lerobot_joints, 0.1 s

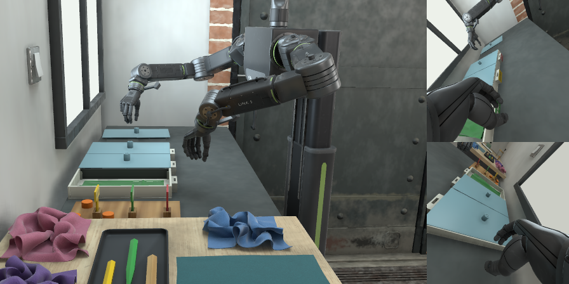R joints 43 59 -47 91 90 -60 -38, 531 -288 123, 0 0 -100, 57 82 0, 40, tips 13 13 104, 20 65 105, 6 66 105, -8 34 55, -18 33 50. L joints 68 78 -93 120 103 -43 -42, 376 233 112, -8 -3 -100, -32 95 0, 18, tips 13 -24 104, 17 -55 105, 4 -55 105, -11 -55 102, -23 -56 92. Torso joints 763. Base. Camera 705 1534 501, -26 -93 -25, -96 26 3
{"right_j1.pos": 42.8, "right_j2.pos": 59.2, "right_j3.pos": -46.8, "right_j4.pos": 90.9, "right_j5.pos": 89.9, "right_j6.pos": -59.8, "right_j7.pos": -38.5, "right_grip.pos": 50, "right_thumb_x.pos": 12.8, "right_thumb_y.pos": 12.9, "right_thumb_z.pos": 104.4, "right_index_x.pos": 19.5, "right_index_y.pos": 65.4, "right_index_z.pos": 104.9, "right_middle_x.pos": 5.6, "right_middle_y.pos": 65.9, "right_middle_z.pos": 105.4, "right_ring_x.pos": -8.5, "right_ring_y.pos": 34.0, "right_ring_z.pos": 55.5, "right_little_x.pos": -17.7, "right_little_y.pos": 33.3, "right_little_z.pos": 50.1, "left_j1.pos": 67.8, "left_j2.pos": 78.4, "left_j3.pos": -92.5, "left_j4.pos": 119.9, "left_j5.pos": 102.8, "left_j6.pos": -42.7, "left_j7.pos": -42.0, "left_grip.pos": 23, "left_thumb_x.pos": 12.6, "left_thumb_y.pos": -23.8, "left_thumb_z.pos": 104.4, "left_index_x.pos": 17.3, "left_index_y.pos": -54.6, "left_index_z.pos": 105.3, "left_middle_x.pos": 3.5, "left_middle_y.pos": -54.9, "left_middle_z.pos": 105.5, "left_ring_x.pos": -10.7, "left_ring_y.pos": -54.8, "left_ring_z.pos": 102.2, "left_little_x.pos": -23.4, "left_little_y.pos": -56.2, "left_little_z.pos": 91.6, "t1.pos": 763.2, "forward.pos": 0.0, "left.pos": 0.0, "turn_left.pos": 0.0}

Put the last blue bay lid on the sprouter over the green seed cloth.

{"right_j1.pos": 38.9, "right_j2.pos": 65.4, "right_j3.pos": -43.5, "right_j4.pos": 87.9, "right_j5.pos": 95.8, "right_j6.pos": -58.4, "right_j7.pos": -43.7, "right_grip.pos": 50, "right_thumb_x.pos": 12.9, "right_thumb_y.pos": 12.5, "right_thumb_z.pos": 104.3, "right_index_x.pos": 19.5, "right_index_y.pos": 65.6, "right_index_z.pos": 105.0, "right_middle_x.pos": 5.6, "right_middle_y.pos": 66.0, "right_middle_z.pos": 105.3, "right_ring_x.pos": -8.5, "right_ring_y.pos": 34.0, "right_ring_z.pos": 55.0, "right_little_x.pos": -17.5, "right_little_y.pos": 33.3, "right_little_z.pos": 50.1, "left_j1.pos": 67.8, "left_j2.pos": 78.4, "left_j3.pos": -92.5, "left_j4.pos": 119.9, "left_j5.pos": 102.7, "left_j6.pos": -42.7, "left_j7.pos": -41.9, "left_grip.pos": 23, "left_thumb_x.pos": 12.6, "left_thumb_y.pos": -23.9, "left_thumb_z.pos": 104.4, "left_index_x.pos": 17.1, "left_index_y.pos": -55.2, "left_index_z.pos": 105.2, "left_middle_x.pos": 3.5, "left_middle_y.pos": -55.0, "left_middle_z.pos": 105.8, "left_ring_x.pos": -10.6, "left_ring_y.pos": -54.2, "left_ring_z.pos": 102.0, "left_little_x.pos": -23.3, "left_little_y.pos": -55.9, "left_little_z.pos": 91.5, "t1.pos": 763.2, "forward.pos": 0.0, "left.pos": -0.1, "turn_left.pos": 0.0}
